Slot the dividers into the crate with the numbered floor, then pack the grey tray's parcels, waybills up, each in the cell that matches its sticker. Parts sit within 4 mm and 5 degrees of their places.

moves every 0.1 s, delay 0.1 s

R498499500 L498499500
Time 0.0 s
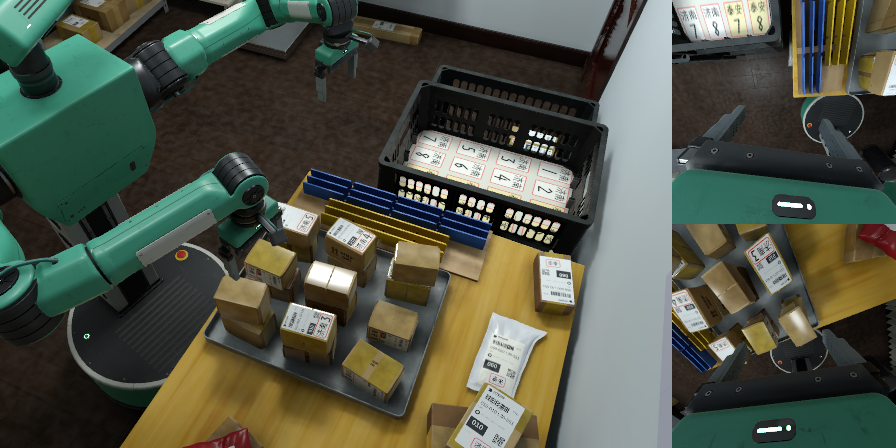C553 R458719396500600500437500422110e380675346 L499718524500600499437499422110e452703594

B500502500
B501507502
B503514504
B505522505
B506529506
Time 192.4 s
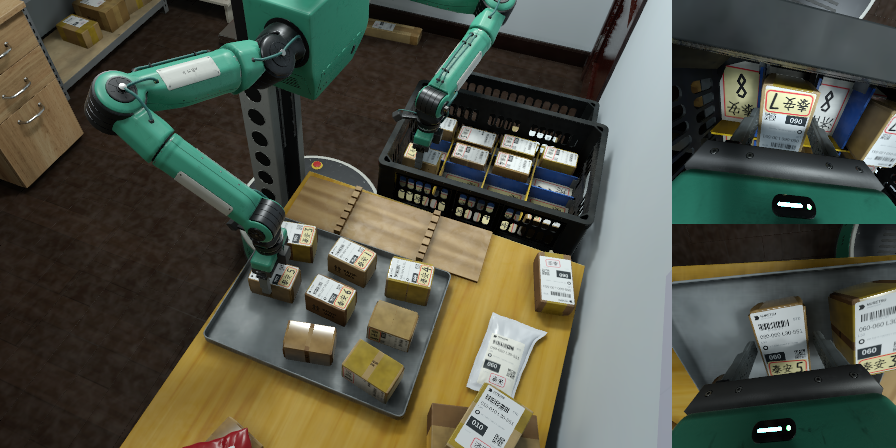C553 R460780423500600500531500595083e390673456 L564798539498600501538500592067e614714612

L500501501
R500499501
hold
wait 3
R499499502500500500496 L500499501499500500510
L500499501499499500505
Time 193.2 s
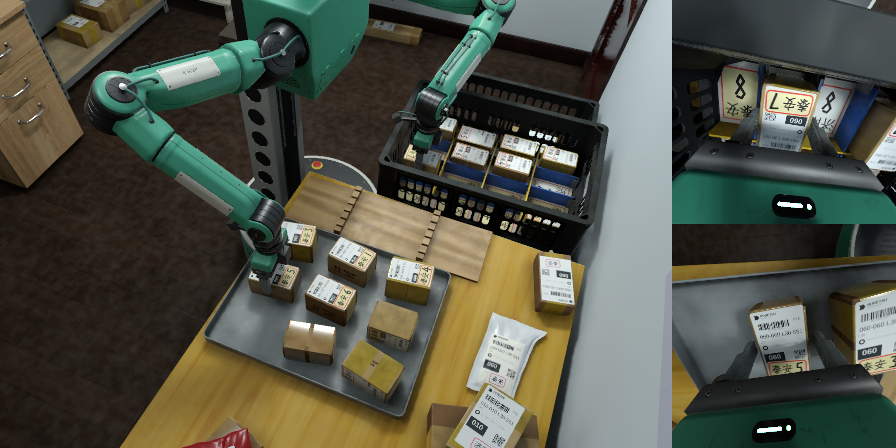C553 R460780423500600500531500595083e390673456 L564799539499600500538500592068e614715612

R500498501500500500496
hold
R500499501500500500496
hold
R499499501500500500496
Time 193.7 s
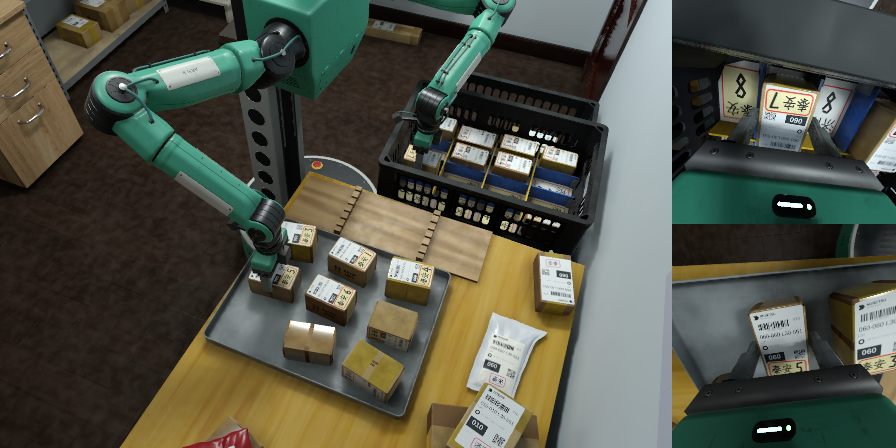C553 R460780423500600500531500595073e390673456 L564798539498600500537501593072e614715612

hold
R500499501500500500496
hold
R500497501 L500498501
R500490501 L499490501
R500480501499500500496 L499481501
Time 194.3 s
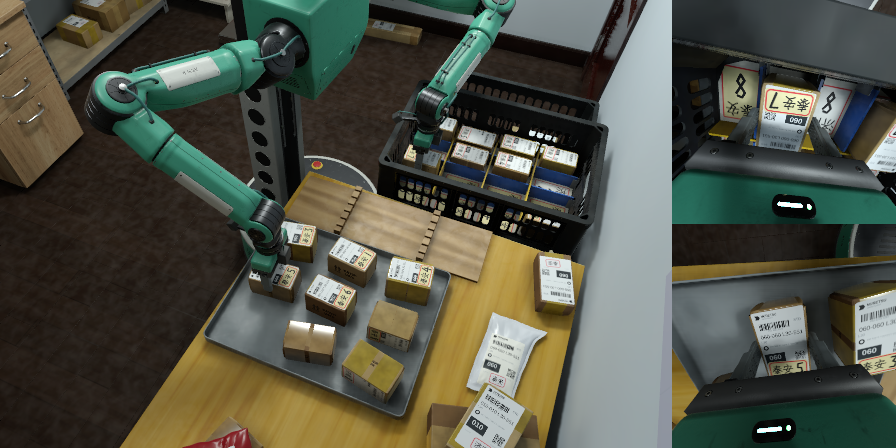C553 R460780423500600500531500595068e390673456 L564798539498600500537501593072e614715612

R500467502499499500500e491493512 L500470502
R500457502500496500500e489492515 L500462502501498500500e502476500
R506453506500487500500e491493512 L499454501501488500500e503472500
R514456512500477500500 L499449501501478500500e502473503
R528469522500472500500e499499499 L503450506500473500500e502474509
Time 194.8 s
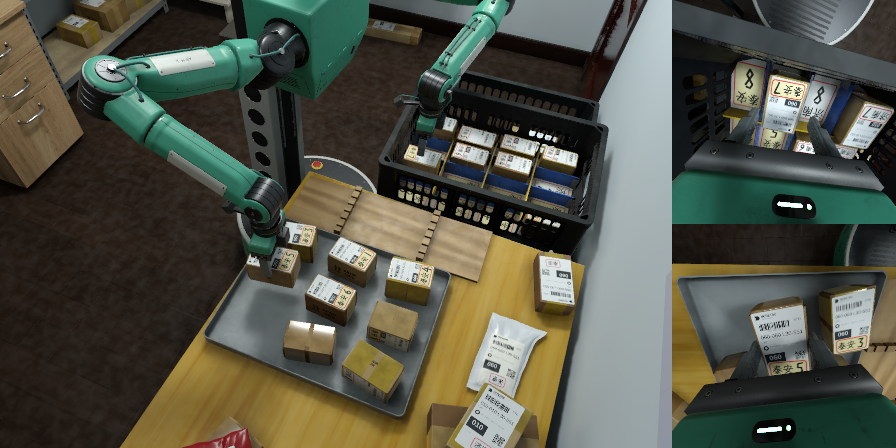C553 R462759425500600499517501599067e385668463 L563778539499600501525500597072e615701614

R540483532500471500500e511518481 L505454510500470500500e501475516
R547492537501472501500 L508460515500468500500e502479519
R549497537500473500500 L510465519500468500500e502479525
R548500538500474500500 L512473524501469500500
R547499539500475500500 L514478528501469500500
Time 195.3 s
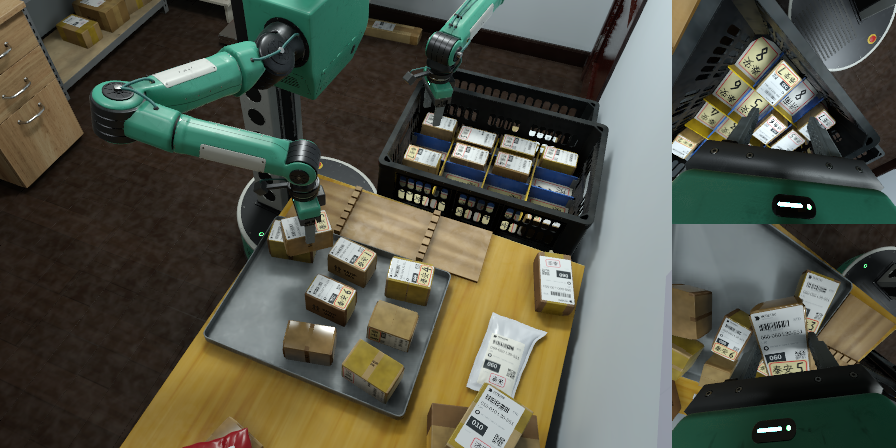C553 R483753440500600499468501595067e392679452 L567757545499600500473500596072e617690623

R548499539501475499500 L515480530500469500500
R548500538501475499500 L516481530500468500500
R548500538500475500500 L515481530500468500500e496488538
R548499538500475500500 L515481530501469500500e494486537
R548499539500475500500e580544489 L515481531501469500500
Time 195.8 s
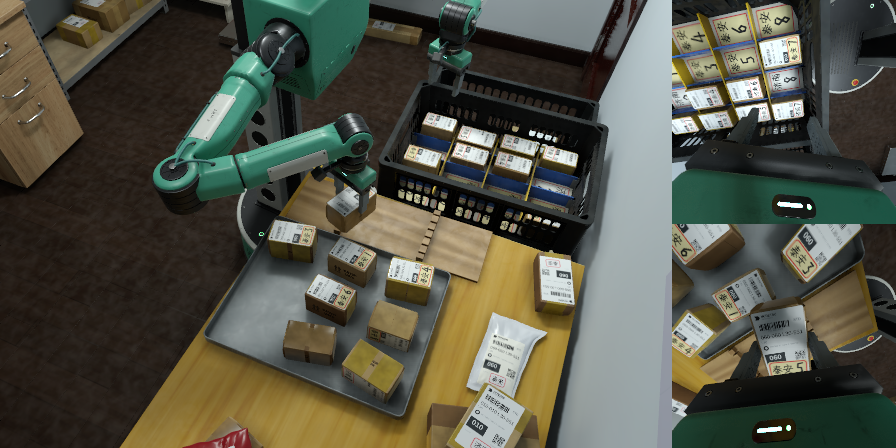C553 R512753463500600499424500564067e431718431 L576744562499600500419499558072e615682649

R548499539500475500500e578519493 L515481531500469500500
R549499539500475499500e573498495 L515481531500468499500
R548499539500475499500e570487499 L515481531501468500500
R547499538501475499500e567483504 L515481530500469500500
R548499538501475500500e567488510 L515481529500469499500
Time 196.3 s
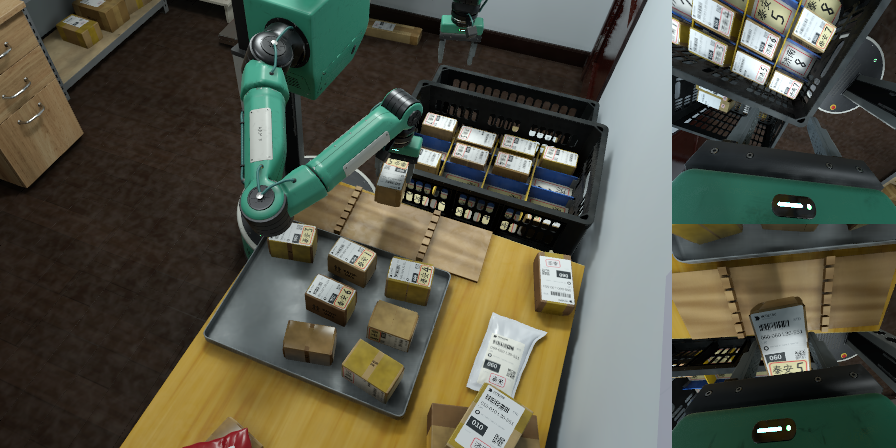C553 R537753482500600499403500526067e464721429 L584735577499600500400499507072e610679666

R547500538501475500500e564487514 L515481530501469500500
R547500537500475499500e561487519 L515481530500469500500
R548499537500475499500 L515481530500468500500
R547499538501475499500 L514481529501468500500
R547500537501474499500 L514482528501469499500
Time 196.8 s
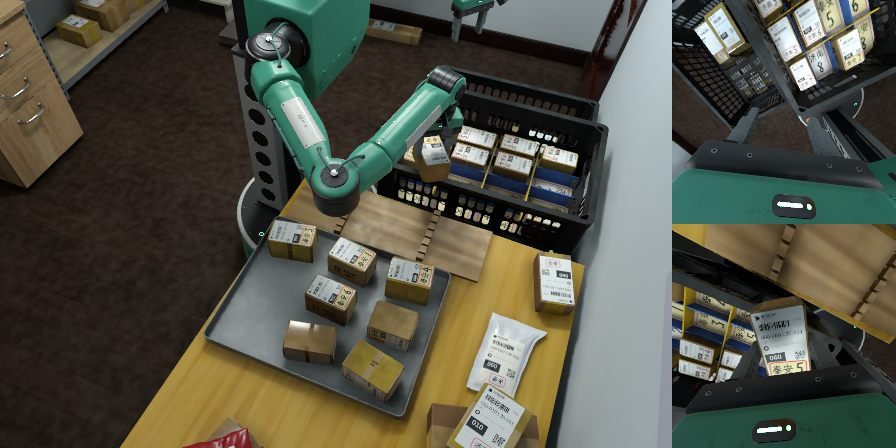C553 R564754502500600499403499477067e500714438 L593725594499600499414499448072e601679686

R547502536501474499500 L513485527500470499500
R544511535501473500500 L510492522500474500500
R540523532501471500500 L507499517500478500500
R529539522501471499500 L504504510501485500500
R517550512501473499500 L501507504501491500500
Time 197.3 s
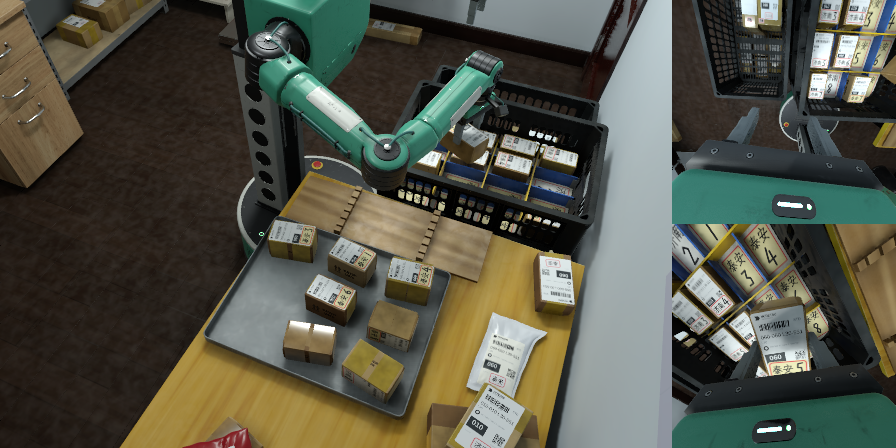C553 R590759522499600499427499431067e525715457 L600719607499600499453499412072e593682698

R507549504501478499500 L499505500
R501542500501484499500 L499501499500499499500
R498531499501490500500
R498518499501494500500
R498508500
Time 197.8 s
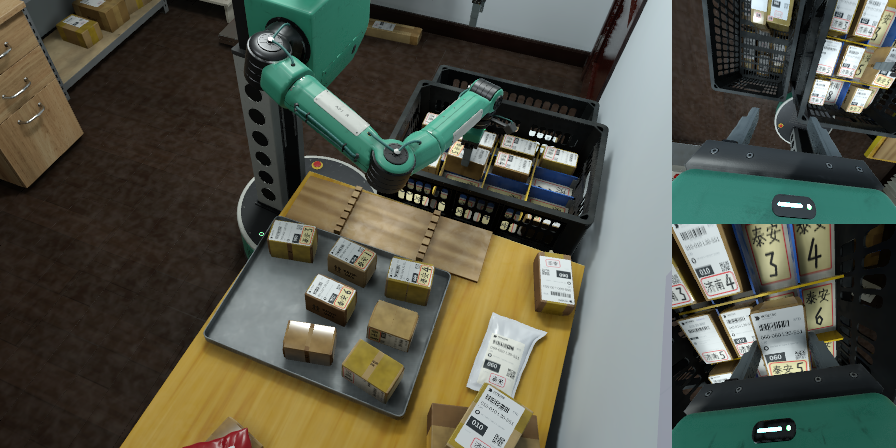C553 R595783525500600500458500409067e527725462 L601722608500600500461500408072e593683699

R499502500500499500500 L498499500
hold
hold
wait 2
R498499499
R498499498 L498499498
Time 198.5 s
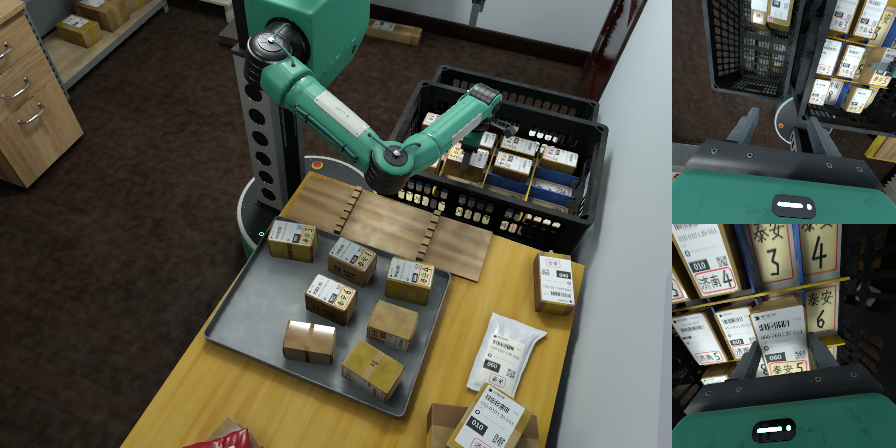C553 R595785526500600500461500408067e527726462 L601722608500600500461500408072e593683699

R498499498
hold
L499499499
hold
hold
R499505500
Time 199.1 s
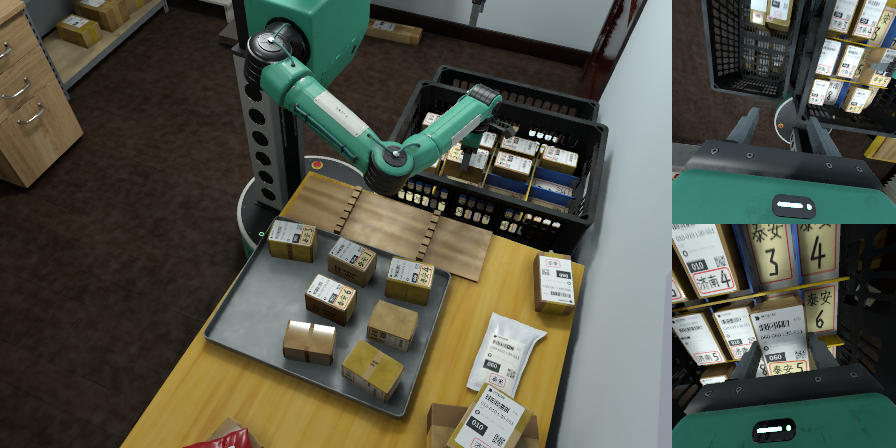C553 R594786525500600500461500408067e527726462 L601722608500600500461500408072e593683698

R499512500499500499500
R499519500
R499523500
R499522500
R499518500
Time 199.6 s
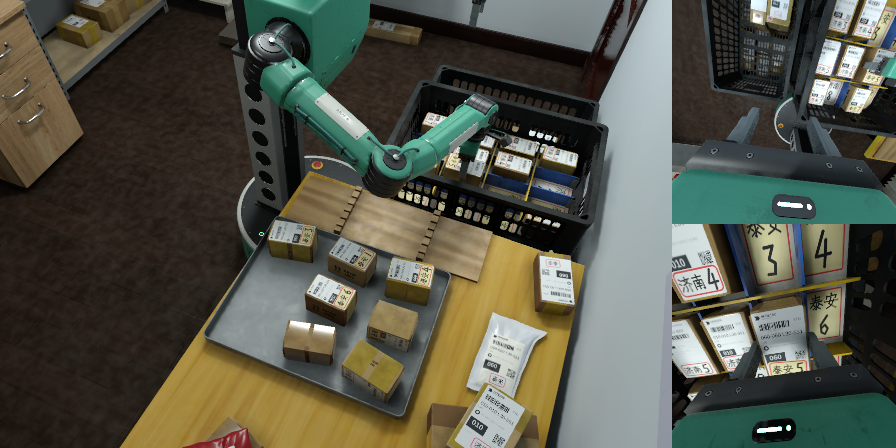C553 R595795525500600499460499408067e526730463 L601722608500600500461500408072e593683698

R499514500
R499510500
R499505500
R499501500
hold
